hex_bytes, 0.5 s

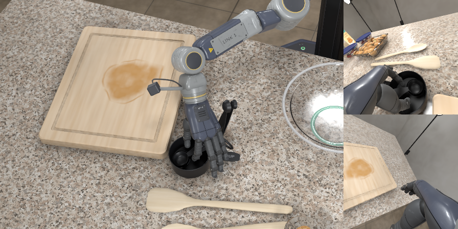R -179 1008 1338, 0 100 0, -93 0 -36, 96, tips 15 -12 123, 21 106 124, 4 106 125, -13 107 122, -28 104 102. L -76 1223 804, -19 98 -11, -42 2 91, 66, tips 19 -22 125, 21 -67 126, 4 -139 114, -16 -134 108, -36 -120 90. Camera 1264, -9 80 60, 99 11 0

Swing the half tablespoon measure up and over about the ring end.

80080080080080080000080080080080080080080080080080080080080080080080080080080080080079F80D7A07FA803844801800800800800800800800800800
